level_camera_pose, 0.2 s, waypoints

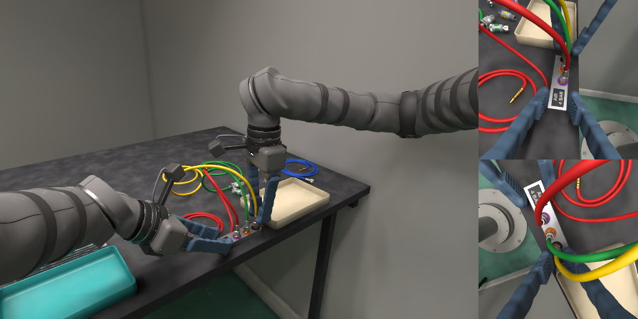R 49 346 524, 0 100 0, -42 0 91, 14. L -37 372 466, 64 59 50, 61 0 -79, 27. Camera 396, 1 39 92, 100 -1 0
R512586381500600500458500591014 L491593366564559550561500421027

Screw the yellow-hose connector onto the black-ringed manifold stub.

R511586382500600501415499552014 L491593366564559549561500421017
